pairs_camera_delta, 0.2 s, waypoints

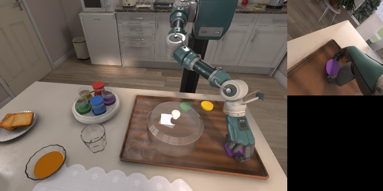R 338 195 554, 0 78 63, 15 62 -77, 55, tips 15 11 125, 24 81 125, 6 81 125, -10 41 65, -21 39 59. Base. Camera 529, -2 -77 -63

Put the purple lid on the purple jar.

position x=+0 y=+0 z=+0 grip=-17 thumb thumb_x=+1 thumb_y=+11 thumb_z=-1 index index_x=-1 index_y=-4 index_z=+0 middle middle_x=+0 middle_y=-5 middle_z=-1 ring ring_x=+0 ring_y=+0 ring_z=-4 little little_x=+0 little_y=+0 little_z=-3 | base forward=+0 left=+0 turn_left=+0.0
